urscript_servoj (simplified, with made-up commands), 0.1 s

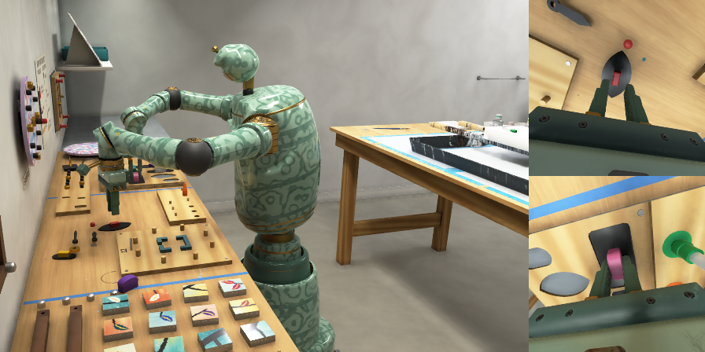R joints 111 29 -102 99 -115 97 -61, 521 -111 34, 1 -1 -100, 98 18 1, 18. L joints 104 55 -88 99 126 -112 106, 537 307 56, 1 0 -100, 43 -90 0, 25. Torso joints 215. Base. Camera 303 1677 557, -14 -95 -28, -99 14 3
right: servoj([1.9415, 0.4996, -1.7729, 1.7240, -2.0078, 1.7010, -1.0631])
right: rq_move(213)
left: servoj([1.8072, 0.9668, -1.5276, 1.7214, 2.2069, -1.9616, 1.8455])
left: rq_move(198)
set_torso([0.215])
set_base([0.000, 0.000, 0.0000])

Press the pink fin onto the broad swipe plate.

right: servoj([1.9400, 0.5037, -1.7735, 1.7319, -2.0067, 1.6972, -1.0595])
right: rq_move(255)
left: servoj([1.7861, 0.9705, -1.5279, 1.7287, 2.1784, -1.9366, 1.8491])
set_torso([0.214])
set_base([0.000, 0.000, 0.0003])
